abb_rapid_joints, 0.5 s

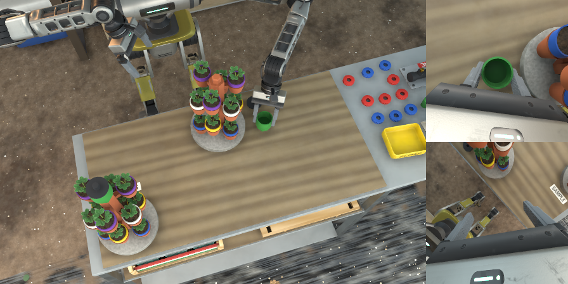R joints 133 48 -90 127 -55 79 22, 296 -90 321, 17 30 -94, 86 -51 0, 109. L joints 67 70 -80 112 -108 53 14, 478 270 53, 43 -25 -86, -50 -86 0, 57. Torso joints 364. Base. Camera 1114 -66 1325, -43 10 -90, 27 96 -3
T_ROB_R: MoveAbsJ [133.2,48.1,-89.7,126.7,-54.6,79.4,22.4], vmax, fine, tool0;
T_ROB_R: g_MoveTo 109.4;
T_ROB_L: MoveAbsJ [67.2,70.3,-79.6,111.6,-108.3,53.1,13.9], vmax, fine, tool0;
T_ROB_L: g_MoveTo 56.6;
Set_torso [364.1];
Set_base [0.0,0.0,0.0];

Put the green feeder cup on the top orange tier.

T_ROB_L: MoveAbsJ [70.2,70.9,-79.1,112.7,-106.0,55.9,13.8], vmax, fine, tool0;
T_ROB_L: g_MoveTo 52.0;
